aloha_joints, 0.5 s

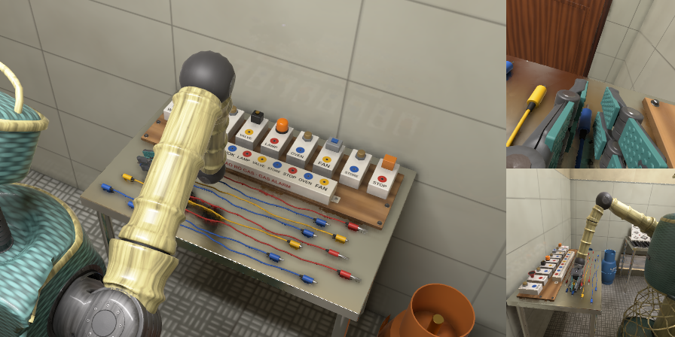R joints 119 -9 12 103 96 -62 15, 677 172 887, -2 95 -32, 100 2 1, 19. Torso joints 649. Base. Camera -319 -665 2198, 62 30 -72, 47 -88 4
[2.074, -0.155, 0.213, 1.805, 1.667, -1.089, 0.260, 0.17, 0.649, 0.000, 0.000, 0.000]

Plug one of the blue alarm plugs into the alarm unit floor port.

[2.058, -0.153, 0.213, 1.795, 1.665, -1.085, 0.254, 0.17, 0.649, 0.000, 0.000, 0.000]
